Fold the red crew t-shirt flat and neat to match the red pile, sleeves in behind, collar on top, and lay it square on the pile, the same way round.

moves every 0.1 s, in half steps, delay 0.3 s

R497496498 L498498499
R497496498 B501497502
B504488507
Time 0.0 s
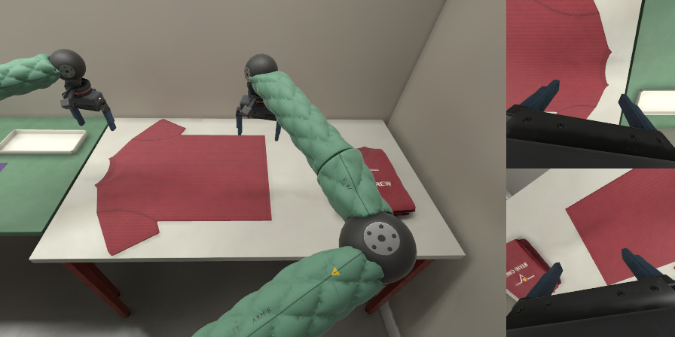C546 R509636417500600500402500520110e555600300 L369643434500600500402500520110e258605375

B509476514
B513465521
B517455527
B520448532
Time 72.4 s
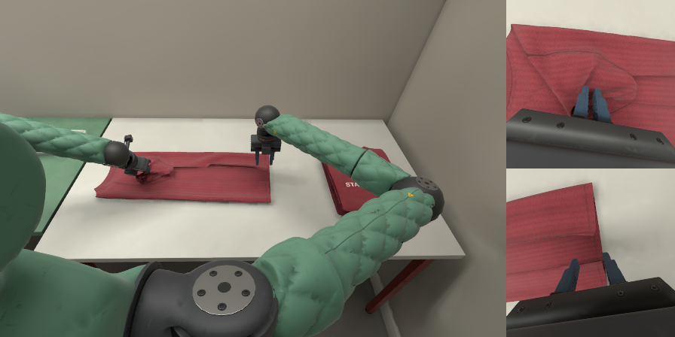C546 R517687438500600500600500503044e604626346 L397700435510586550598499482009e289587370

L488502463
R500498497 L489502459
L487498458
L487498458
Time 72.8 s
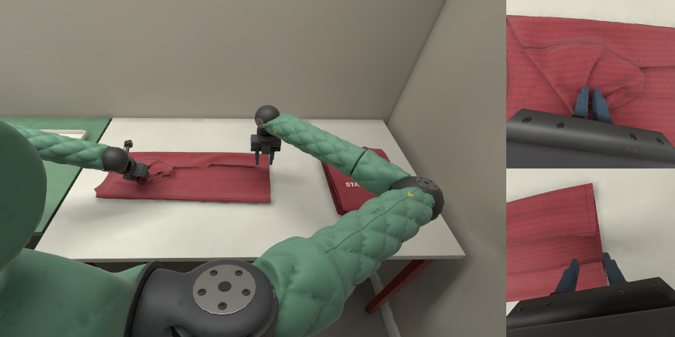C546 R516687438500600500600500503044e604626346 L395702431510586550598499481009e284593367

L486498459
L487498460
L488496463
L491494466
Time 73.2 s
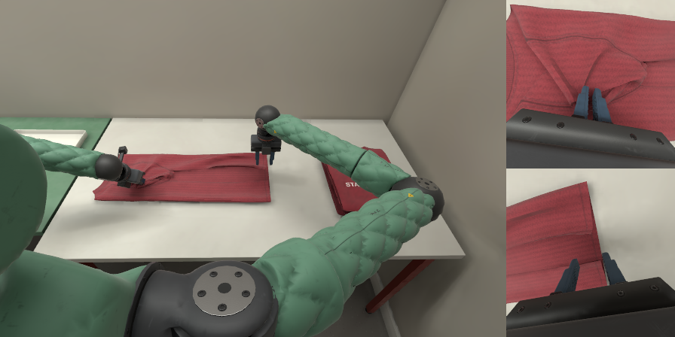C546 R517687438500600500600500503044e604626346 L393702422510586550598499481009e280594363

L492486471
L492478477
L496470485497498500500
L503468492494498501500
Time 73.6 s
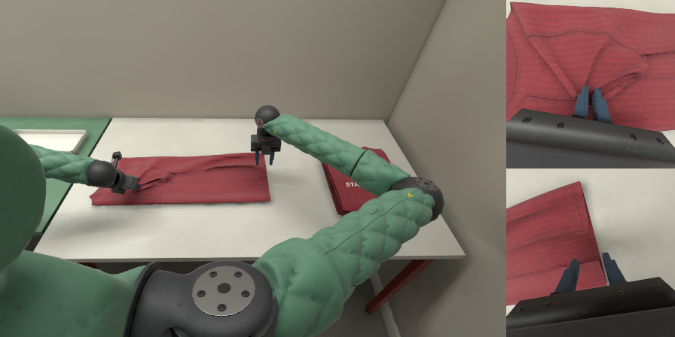C546 R517687438500600500600500503044e604626346 L391702415510586550598499481009e277595359

L510464500493498502500
L513462502492498501500
L513466502493498502500
L510474503496498502500
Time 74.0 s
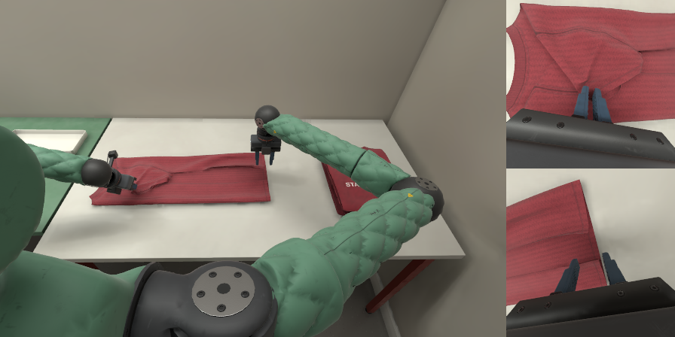C546 R516687438500600500600500503044e604626346 L391696413509587548598499482009e277590359

L506484502497500500500
hold
L498498499
hold
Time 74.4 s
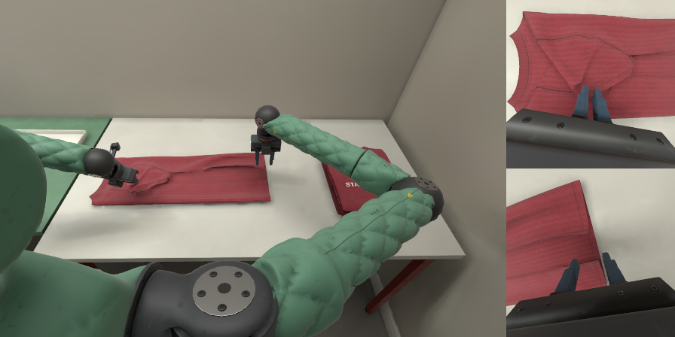C546 R517687438500600500600500503044e604626346 L394690414508589545599500483009e279586361

L500498500500500500534
R499498494 L506496502e516494515
R497498490 L514494505497498500500
R496500485 L526492509
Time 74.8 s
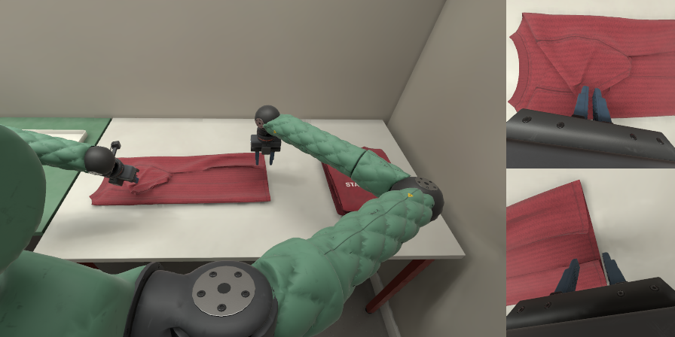C546 R517687438500600500600500503044e604626346 L394690414508590544599500483015e279586361

R497502480 L535490514496498499500
R499502474500498500500 L546488519493498500500
R497502470 L555486524493496500500
R496504469 L565484527493496500500
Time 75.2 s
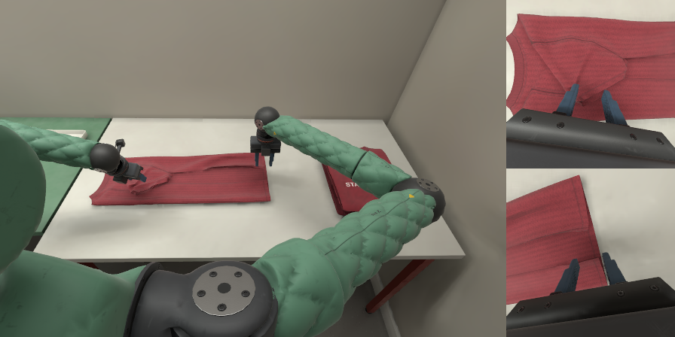C546 R516688435500600500600500504044e605627345 L400688417507591541599499485043e284584366

R496504469 L573484530492496501500
R496504469500498500500 L574486531490498500500
R497504468 L576488532490496500500e581496552
R495504466e504500495 L576488532490496500500e583498550
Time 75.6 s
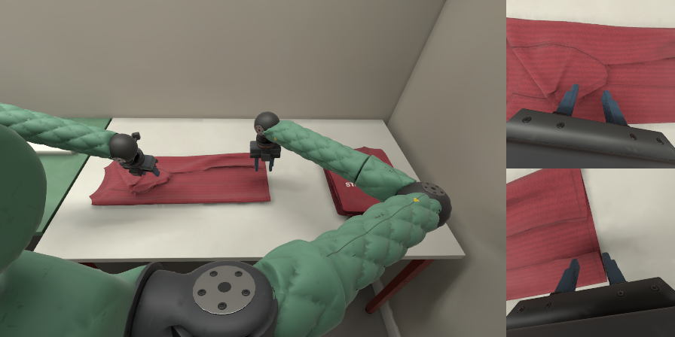C546 R516689429500600500600500504044e607627341 L412686422506593537599499487043e297582376

R494504468 L577488531490496500500e585504547
R494502468500498500500 L575490530490496500500e583508543
R495506466 L577494531490496500500e583514540
R497504468 L579494532491496498500e587516538
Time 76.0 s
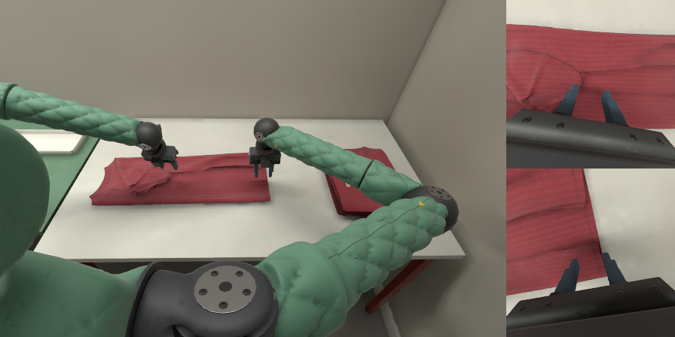C546 R515691422500600500600500505044e609626338 L431684430505596528600498490043e313580385

R495504471 L577496531491496498500
R495502474500498500500 L580496530490496500500
R495502476 L581498532492496501500
R496500482 L586498535493496500500
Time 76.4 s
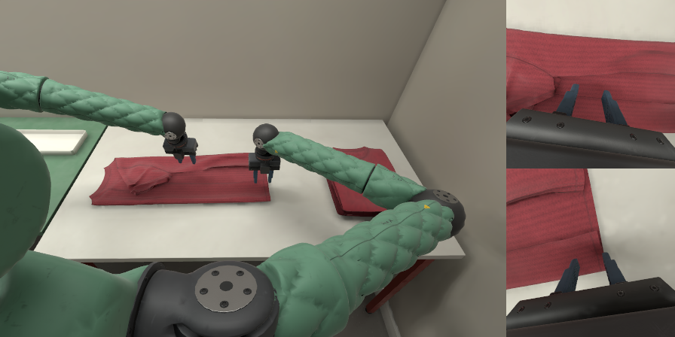C546 R515692417500600500600500506044e611626335 L445684436504597522600497493043e330582393

R497498488 L592500537493494500500e609532528
R498498493 L594502538492494501500e613530523
L597502538492494501500e617534518
L593504536492494501500e618542514
